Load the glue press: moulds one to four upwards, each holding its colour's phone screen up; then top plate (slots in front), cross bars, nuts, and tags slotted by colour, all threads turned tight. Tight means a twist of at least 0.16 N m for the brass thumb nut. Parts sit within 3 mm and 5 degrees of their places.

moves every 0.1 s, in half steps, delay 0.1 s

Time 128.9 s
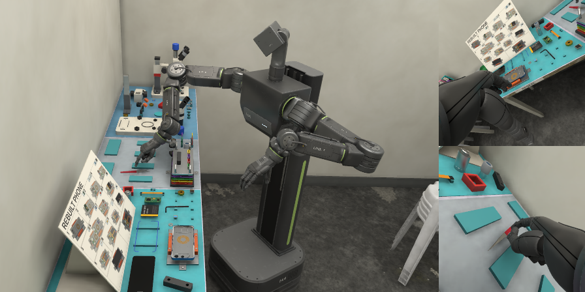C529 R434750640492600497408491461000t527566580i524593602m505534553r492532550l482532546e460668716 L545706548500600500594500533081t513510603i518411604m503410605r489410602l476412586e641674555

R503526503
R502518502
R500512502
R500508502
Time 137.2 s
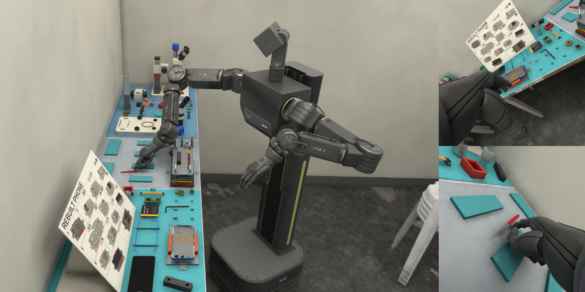C529 R433756644492600497408491461000t528566580i524593602m505534553r492532550l481531546e461674718 L545706548500600500594500533081t513510603i518411604m503410605r489410602l476412586e641674555

R502498500
R504500499
R503500497
R503500495
R501498496i500499500
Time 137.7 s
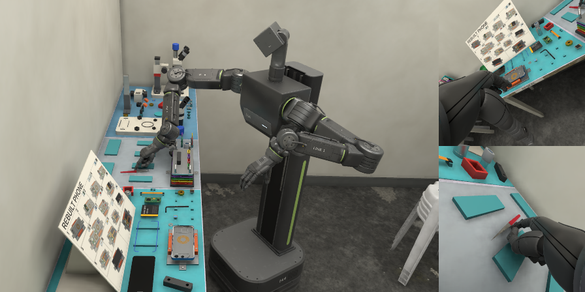C529 R433757643492600497408491461000t528566580i524593602m505534553r492532550l481531546e461674718 L545706548500600500594500533081t513510603i518411604m503410605r489410602l476412586e641674555

R501496496
R501494496
R503494495
R503494495
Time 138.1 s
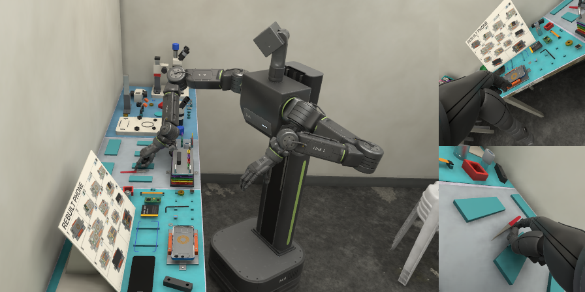C529 R433756642492600497408491461000t528566580i524592602m505534553r492532550l481531546e461674717 L545706548500600500594500533081t513510603i518411604m503410605r489410602l476412586e641674555

R503496495
R501496496
R502496498
hold
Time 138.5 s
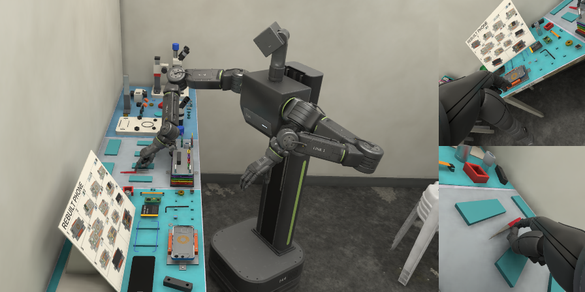C529 R433755641492600497408491461000t528566580i524592602m505534553r492532550l481531546e461674716 L545706548500600500594500533081t513510603i518411604m503410605r489410602l476412586e641674555

hold
hold
hold
hold
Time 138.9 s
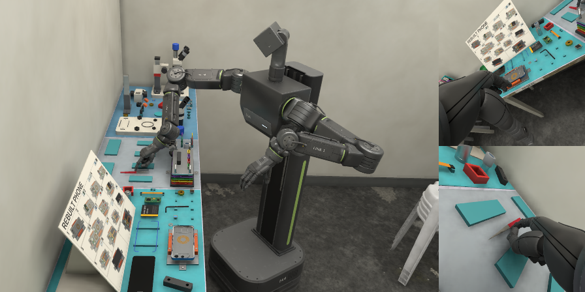C529 R433755641492600497408491461000t528566580i524592602m505534553r492532550l481531546e461673716 L545706548500600500594500533081t513510603i518411604m503410605r489410602l476412586e641674555

R498502502
R495504505
R496506501
R497504497
R499502488
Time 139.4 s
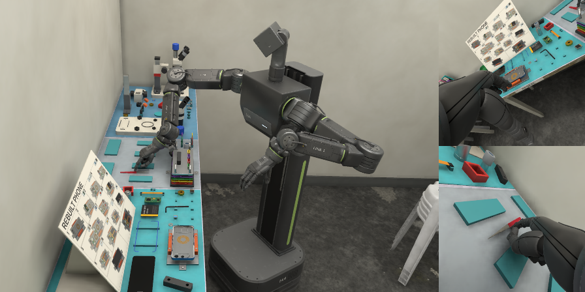C529 R433756641492600497408491461000t528566580i524592602m505534553r492532550l481531546e461674716 L545706548500600500594500533081t513510603i518411604m503410605r489410602l476412586e641674555

R500500484
R502498481
R504498481
R502498481
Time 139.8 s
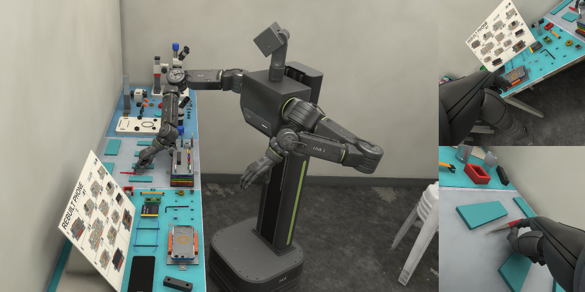C529 R433756639492600497408491461000t528566580i524592602m505534553r492532550l481531546e460674714 L545706548500600500594500533081t513510603i518411604m503410605r489410602l476412586e641674555

R502498483
R501498485
R502500489
R501500494
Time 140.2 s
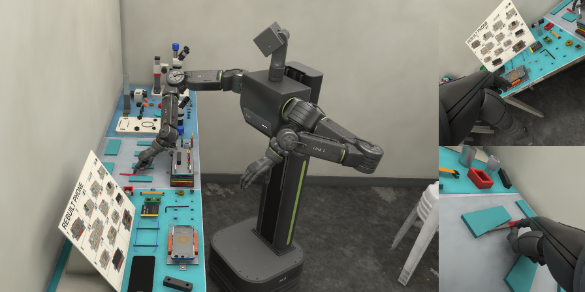C529 R433756635492600497408491461000t528566580i524592602m505534553r492532550l481531546e460675711 L545706548500600500594500533081t513510603i518411604m503410605r489410602l476412586e641674555

hold
R502498500
R502498500
Ri501501499
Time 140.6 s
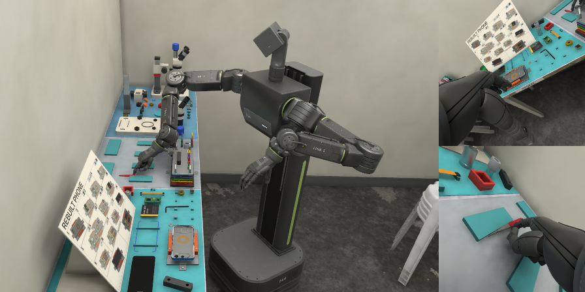C529 R433756634492600497408491461000t528566580i524592602m505534553r492532550l481531546e460675710 L545706548500600500594500533081t513510603i518411604m503410605r489410602l476412586e641674555

hold
hold
hold
Ri501500500
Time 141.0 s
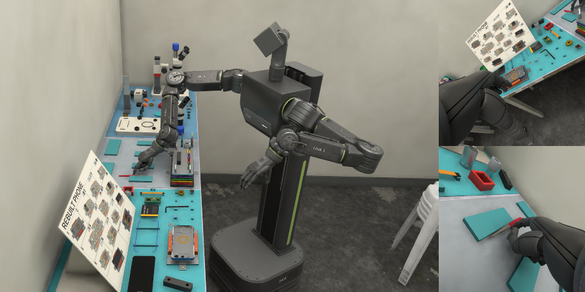C529 R433756634492600497408491461000t528566580i524592602m505534553r492532550l481531546e460675710 L545706548500600500594500533081t513510603i518411604m503410605r489410602l476412586e641674555

R500500502
hold
R501502504i502500500
hold
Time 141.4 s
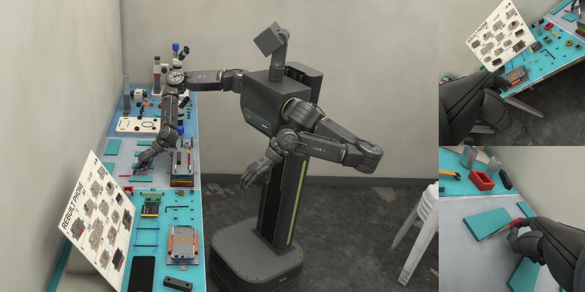C529 R433756634492600497408491461000t528566580i524592602m505534553r492532550l481531546e460675710 L545706548500600500594500533081t513510603i518411604m503410605r489410602l476412586e641674555

R502500502
R502500498e499494494
hold
R502498498
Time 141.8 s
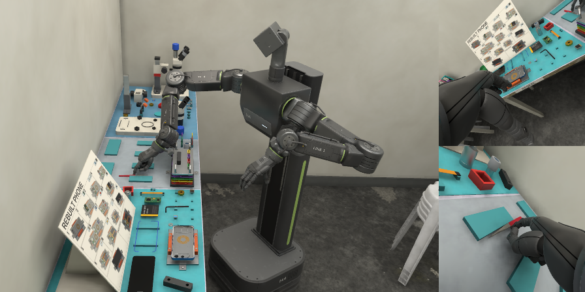C529 R433757634492600497408491461000t528566580i524592602m505534553r492532550l481531546e460675709 L545706548500600500594500533081t513510603i518411604m503410605r489410602l476412586e641674555

hold
R502496500
Ri502501500
R502494498
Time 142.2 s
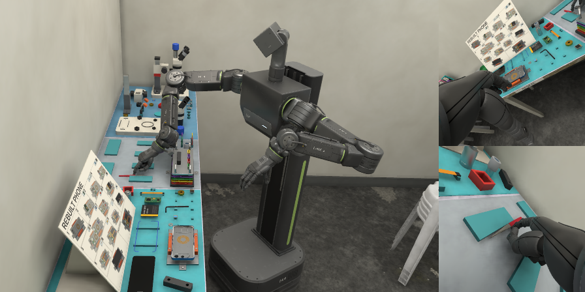C529 R433757634492600497408491462000t528566580i524591602m505534553r492532550l481531546e460675709 L545706548500600500594500533081t513510603i518411604m503410605r489410602l476412586e641675555

R502494498
R502492498
Ri503502500
hold
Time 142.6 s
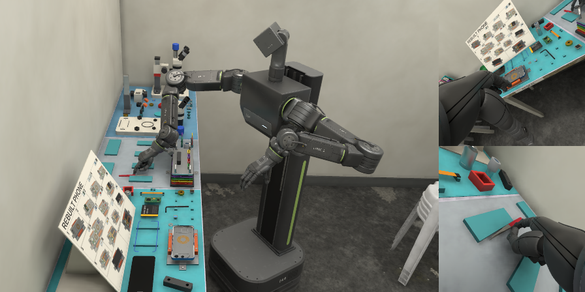C529 R433756633492600497408491462000t528566580i523591602m505534553r492532550l481531546e460674709 L545706549500600500594500533081t513510603i518411604m503410605r489410602l476412586e641675555

Ri503502499
Ri503498500
Ri504502498
Ri504501499
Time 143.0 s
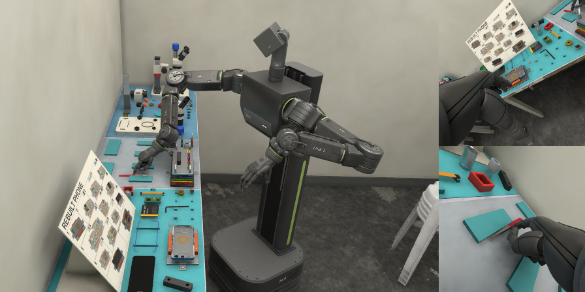C529 R433755633492600497408491462000t528566580i523592603m505534553r492532550l481531546e460674709 L545706548500600500594500533081t513510603i518411604m503410605r489410602l476412586e641675555

Ri504503499
Ri504503499
hold
Ri504503498
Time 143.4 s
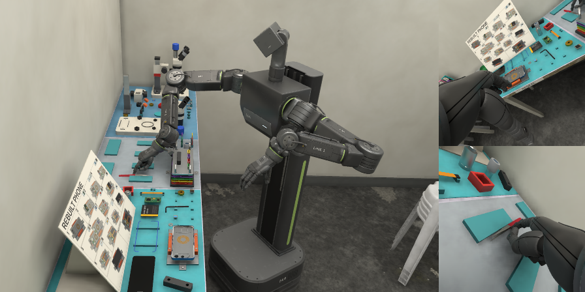C529 R433755633492600497408491462000t528566580i524592602m505534553r492532550l481531546e460674709 L545706549500600500594500533081t513510603i518411604m503410605r489410602l476412586e641675555

hold
hold
R502498498
R501496496
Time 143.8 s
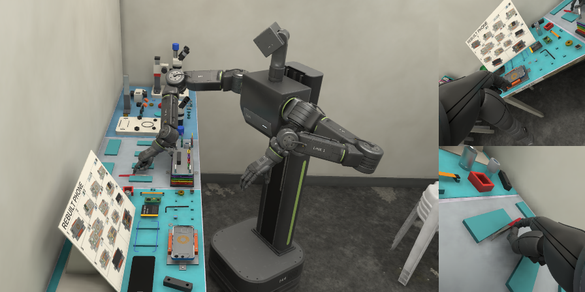C529 R433755633492600497408491462000t528566580i524592602m505534553r492532550l481531546e460674709 L545706549500600500594500533081t513510603i518411604m503410605r489410602l476412586e641675555

hold
R501496496
R500496498
R500496498i501500500
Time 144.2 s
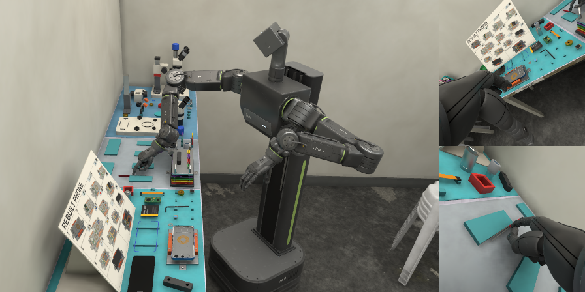C529 R433755633492600497408491461000t528566580i527595601m505534553r492532550l481531546e460674708 L545706548500600500594500533081t513510603i518411604m503410605r489410602l476412586e641675555

R502496498i500499500
Ri498498501
R502498498i497498501
R502498498
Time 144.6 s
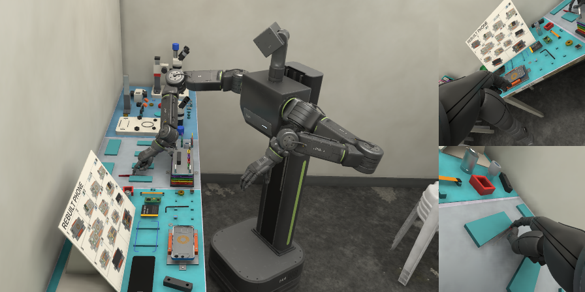C529 R433755632492600497408491461000t528566580i527594601m505534553r492532550l481531546e460674708 L545706548500600500594500533081t513510603i518411604m503410605r489410602l476412586e641675555

R502498498
hold
hold
hold
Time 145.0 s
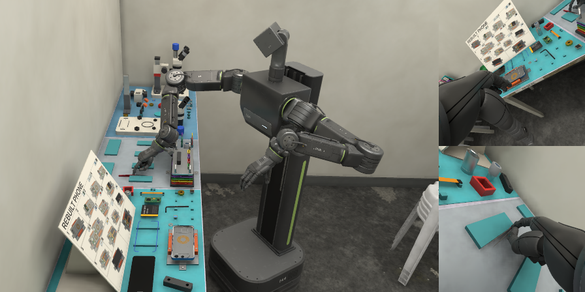C529 R433754631492600497408491461000t528566580i525593601m505534553r492532550l481531546e460674708 L545706548500600500594500533081t513510603i518411604m503410605r489410602l476412586e641675555

R500474502
R498448502
R492416512498502500500e500452527 Le496498499
R482402529500506500500e503444540 Le496498499
R461412556500512500500e507452560
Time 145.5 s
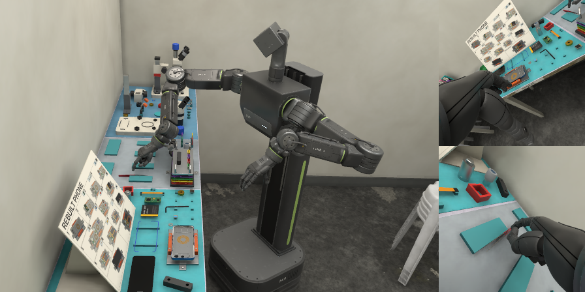C529 R433747632492600496408491461000t528566580i525593602m505534553r492532550l481531546e459670710 L545706548500600500594500533081t513510603i518411604m503410605r489410602l476412586e641675555

R440440579500516500500e512470571
R427470594500518500500e516482570
R424488597500520500500e516494562 Le500496498
R437498582500516500500e513502546
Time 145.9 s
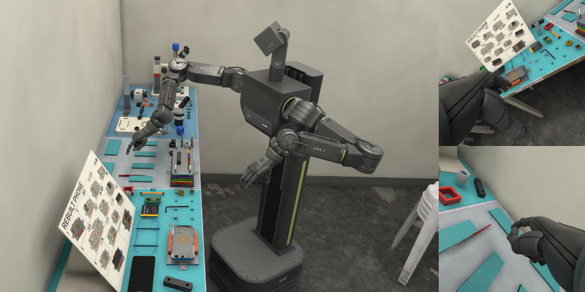C529 R424735644491600497405491469000t528566580i525593602m505534553r492532550l481531546e461663722 L545706548500600500594500533081t513510603i518411604m503410605r489410602l476412586e641675555

R454498562500512500500e509502531
R475500536
R489500517500504500500
hold
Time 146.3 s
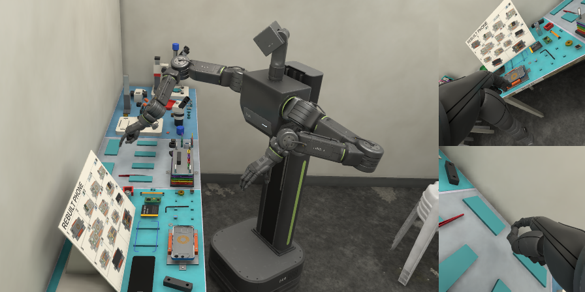C529 R414735656492600497403491477000t528566580i525593602m505534553r492532550l481531546e464663729 L545706549500600500594500533081t513510603i518411604m503410605r489410602l476412586e641674555

hold
R502498502
Rt496499503i493494503m500498505r500498505l501499504
Rt490485515i493485504m500501508r500500508
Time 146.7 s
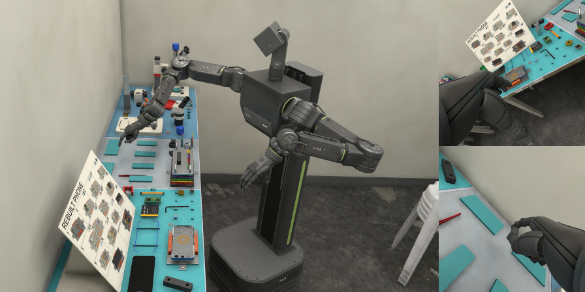C529 R414735656492600497403491478000t528566580i525593602m505534553r492532550l481531546e464663729 L545706548500600500594500533081t513510603i518411604m503410605r489410602l476412586e641674555

Rt489475520i496485503m500501509r500500508l501498504
Rt492476516i501487503m500502509r499501509l501498503
Rt496471512i502484501m500503509r499502509
Rt497461508i501484500m500504509r499503509
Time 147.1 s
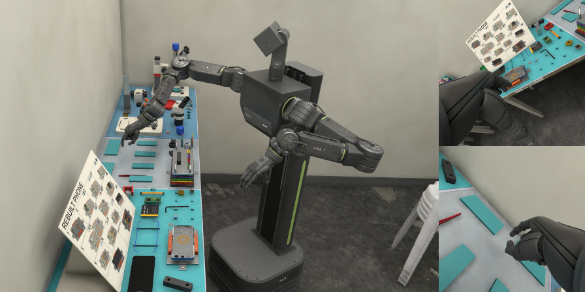C529 R414734656492600497403491478000t517545598i519577606m505534564r491531559l483529551e464663729 L545706548500600500594500533081t513510603i518411604m503410605r489410602l476412586e641674555

Rt497463504i500484499m500504509r499504509
Rt497469500i499485497m500505509r500505509
Rt498480498i498485496m499506509r500506509
Ri498485495m499507509r500507508
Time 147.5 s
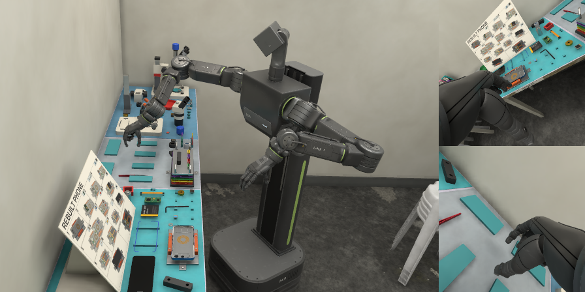C529 R414734656492600497403491478032t514503606i520557605m505539575r490535571l483528552e464663729 L545706548500600500594500533081t513510603i518411604m503410605r489410602l476412586e641674555

Ri498486494m499508508r500507508
Ri498487493m499509508r500508508
Ri499487492m500510507r500509507
Ri500490493m500511506r500510507
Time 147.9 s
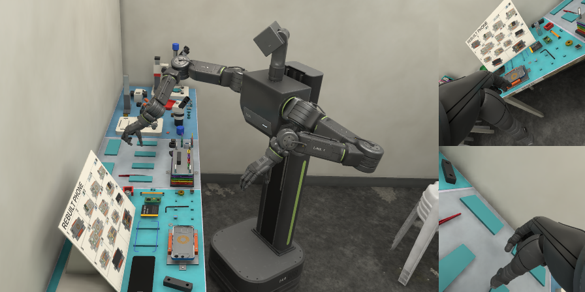C529 R414734656492600497403491478038t513493604i517538598m504549587r490544582l483528552e464663729 L545706548500600500594500533081t513510603i518411604m503410605r489410602l476412586e641674555

Ri500494494m501512506r500511506 B500500501
Ri499497495m500512505r500511505 B498501508
Ri499498496m500513504r499512504 B496504521
Ri500498496m500513503r499513503 B492506537
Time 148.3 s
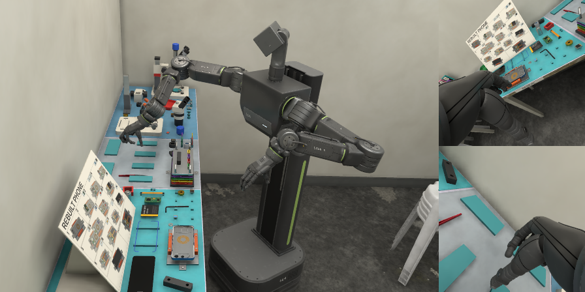C529 R414735655492600497403491477040t513493604i516528589m504563595r490557590l483528552e463663728 L546706548500600500594500533081t513510603i518411604m503410605r489410602l476412586e642674555

Ri500499496m500512502r499512503 B489508551
Ri500499496m500509502r500509502 B487510561
Ri500499496m500507502r500507502 B486512568
Ri500499496m500505502r500505502 B484512572
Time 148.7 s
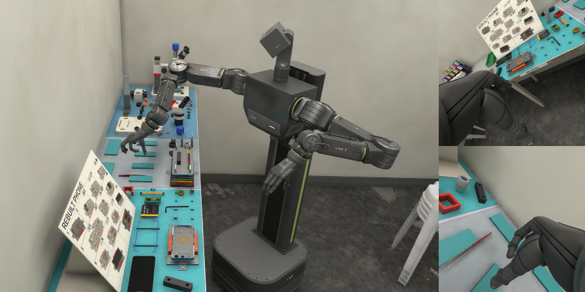C529 R421735636492600496406491466047t513493604i516526585m504577598r489570594l483528552e462663711 L564706545500600500590500544081t513510603i518411604m503410605r489410602l476412586e663674565

Ri500499496m500505502r500505502 B484511573
Ri500500496m500505502r500504502 B485511570
Ri500500496m500505502r500504502 B487510563
Ri500500496m500505501r500505501 B489508552
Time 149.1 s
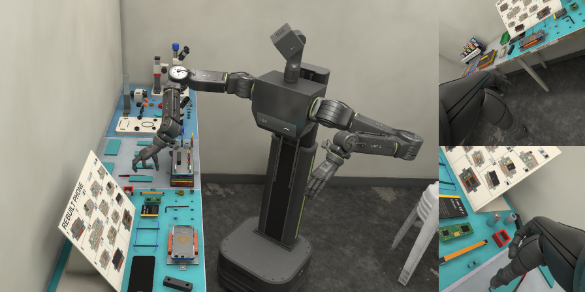C529 R443734599493600495417491445050t513493604i516525579m504585601r489578597l483528552e464663685 L603706545500600500577500564081t513510603i518411604m503410605r489410602l476412586e691674585

Ri500500496m500505501r500505501 B492506540
R498502502500500500500i500500496m500505501r500505501 B495504525
Ri500501496m500505501r500504501 B498501512
R498500502i500501496m500505500r500505501 B503495512
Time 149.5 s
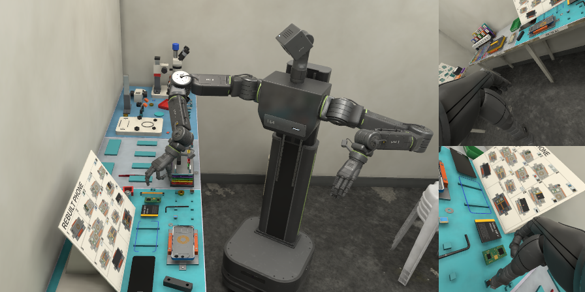C529 R457734583494600494424491435054t513492604i516525574m504592603r489585599l483528552e467663670 L623706548500600500568500573081t513510603i518411604m503410605r489410602l476412586e705674599

Ri500501496m500505500r499505500 B508486527
R496500501i500501496m500505500r499505500 B513477545
Ri500501496m500504500r500505500 B517470557
Ri500501496r500505500 B519467563
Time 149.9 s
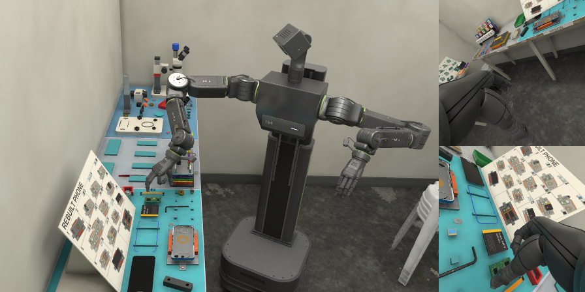C529 R459734572494600493429491430058t513492604i516526568m503599603r489591599l483528552e462663660 L627706550500600500563500578081t513510603i518411604m503410605r489410602l476412586e705674607

Ri500501496r500505499 B518468564
Ri500502496r500505499 B516472557
Ri500502496r500505499 B512478544
Rr500504499 B508486527
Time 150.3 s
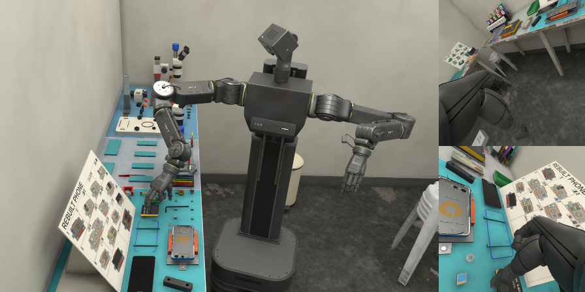C529 R463735547496600493443491418059t513493604i516528563m503601603r489598598l483528552e451663635 L632706557500600500547500588081t513510603i518411604m503410605r489410602l476412586e699674627

hold
hold
hold
hold
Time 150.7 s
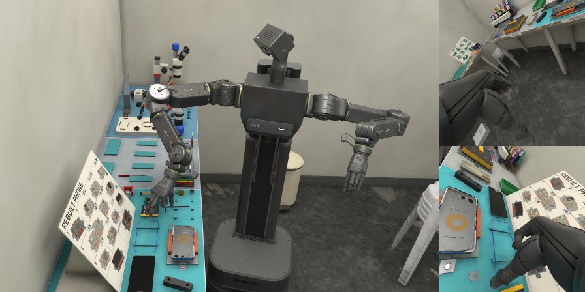C529 R465735541496600492447491415060t513493604i516529560m503601603r489602598l483528552e449663628 L634706558500600500543500590081t513510603i518411604m503410605r489410602l476412586e697674632

hold
hold
hold
hold
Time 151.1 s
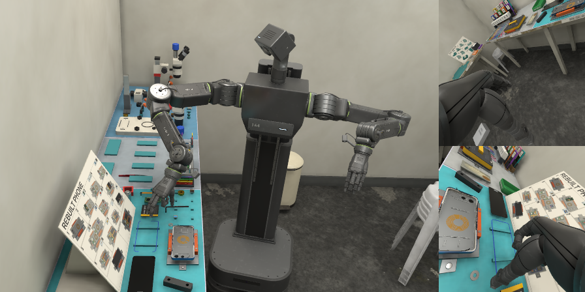C529 R465735541496600492447491416060t513493604i516529560m503601603r489602598l483528552e449663628 L634706558500600500543500590081t513510603i518411604m503410605r489410602l476412586e697674631

R500470502
R500438502
R498398502
R497374505e492454528
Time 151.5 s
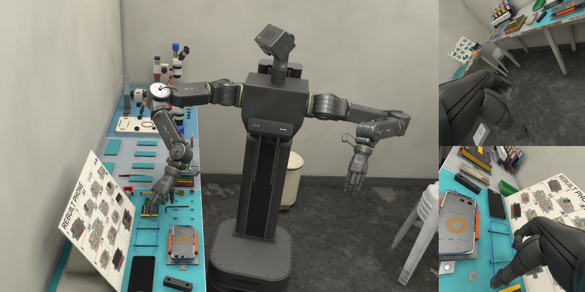C529 R465730541496600492447491416060t513492604i516529560m503601603r489602598l483528552e448662629 L634706558500600500543500590081t513510603i518411604m503410605r489410602l476412586e697674631

R490358508500498500500e491450535
R479356515502496500500
R461360527502494498500
R443370538502492498500
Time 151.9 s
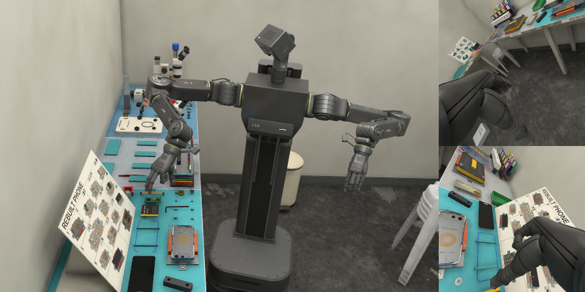C529 R464707542496600492448491415060t513492604i516529560m503601603r489602598l483528552e447654635 L634706558500600500543500590081t513510603i518411604m503410605r489410602l476412586e697674631

R421390551502490498500
R405408558502486498500
R390432568503484497500
R381452574503482497500
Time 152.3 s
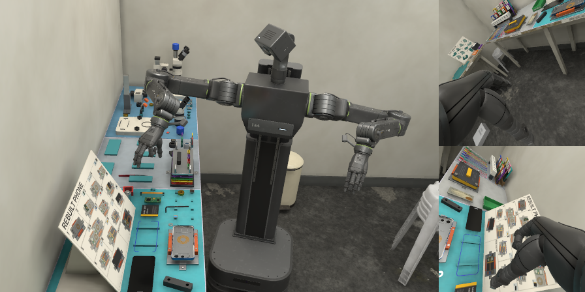C529 R451686550498600493453493412060t513492604i516529560m503601603r489602598l483528552e443653647 L634706558500600500543500590081t513510603i518411604m503410605r489410602l476412586e697674631

R378472577503482497500
R374486578503482497500
R374494578503482497500
R374500578503482497500
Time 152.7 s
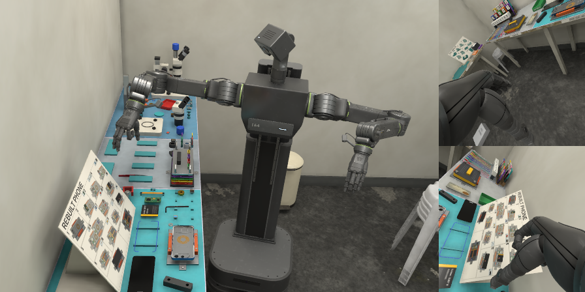C529 R433680562501600494462495408060t513492604i516529560m503601603r489602598l483528552e441658660 L634706558500600500543500590081t513510603i518411604m503410605r489410602l476412586e697674631

R376512577503482497500
R379526574504482499500
R394556567502484500500
R412586555502488500500
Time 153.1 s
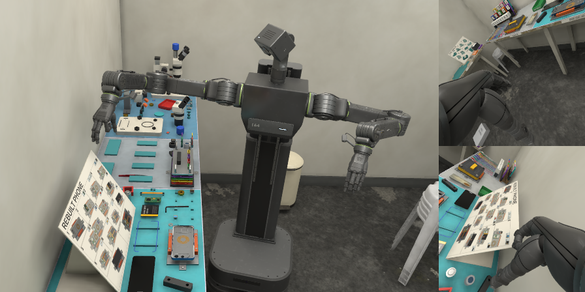C529 R407681577505600497474498404060t513492604i516529560m503601603r489602598l483528552e441661665 L634706558500600500543500590081t513510603i518411604m503410605r489410602l476412586e697674631

R441616538502492502500
R466634524
R486642511500498502500
R497644505
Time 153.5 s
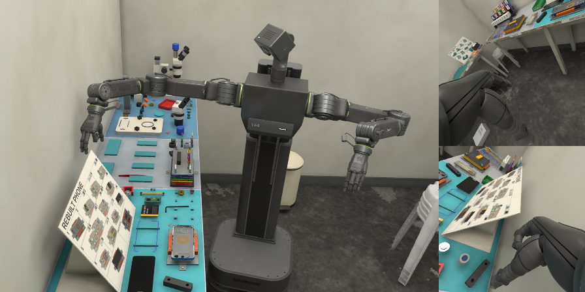C529 R395700585505600498480499402060t513492604i516529560m503601603r489602598l483528552e441664666 L634706558500600500543500590081t513510603i518411604m503410605r489410602l476412586e697674631

R500644502
R502640502
R502618502
R502588502e498506472
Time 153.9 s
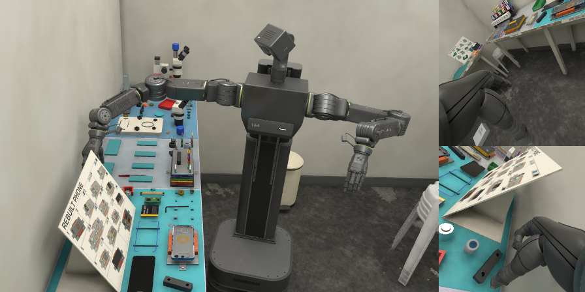C529 R394726585505600498480499402060t513492604i516529560m503601603r489602598l483528552e441667664 L634706558500600500543500590081t513510603i518411604m503410605r489410602l476412586e697674631

R502550502
hold
hold
hold
